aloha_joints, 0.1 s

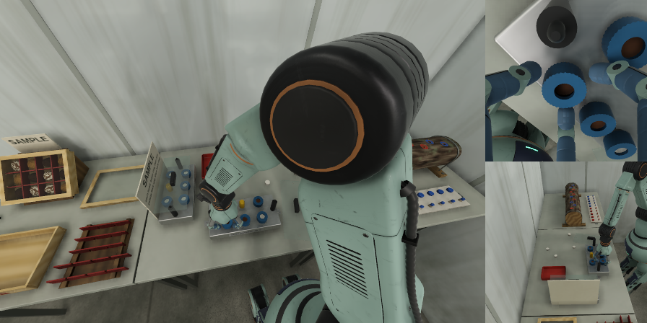R joints -31 19 129 -12 27 112, 305 184 892, 1 -2 -100, 34 -94 2, 49, tips 0 -34 147, 27 17 147, -28 16 147. Torso joints 272. Base. Camera 49 190 1519, 63 -17 -76, -25 -97 0
[-0.533, 0.325, 2.247, -0.215, 0.464, 1.949, 0.35, 0.000, -0.034, 0.147, 0.027, 0.017, 0.147, -0.028, 0.016, 0.147, 0.272, 0.000, 0.000, 0.000]

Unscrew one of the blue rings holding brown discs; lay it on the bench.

[-0.515, 0.329, 2.248, -0.156, 0.455, 1.949, 0.27, 0.000, -0.029, 0.147, 0.023, 0.014, 0.147, -0.023, 0.013, 0.147, 0.272, 0.000, 0.000, 0.000]
